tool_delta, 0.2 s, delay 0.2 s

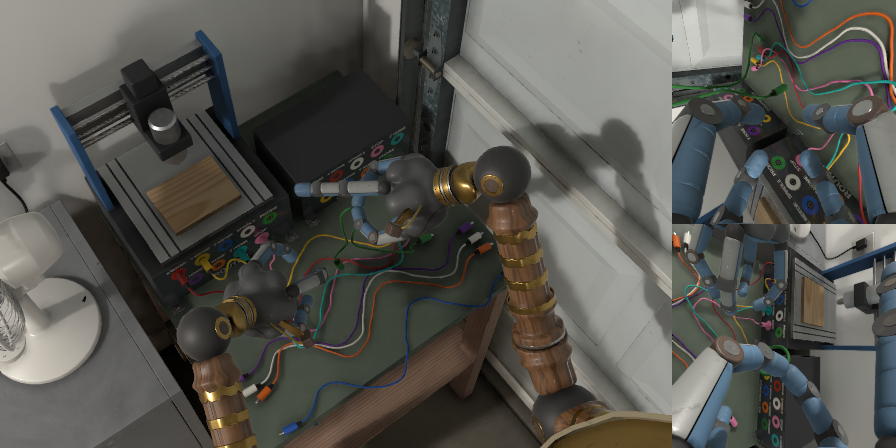R -3 1160 700, -75 63 19, 3 -25 97, 0, tips 0 -7 164, 129 0 171, 0 8 164, -115 0 177. L -109 1314 645, 43 65 63, 32 54 -78, 62, tips 0 41 179, 41 0 179, 0 -41 179, -41 0 179. Base. Camera 2301, -3 87 50, 100 3 0

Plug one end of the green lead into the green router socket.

R500500500t500509492i500500500m500485488r500500500 L500500500500500500499t500500500i500500500m500500500r500500500
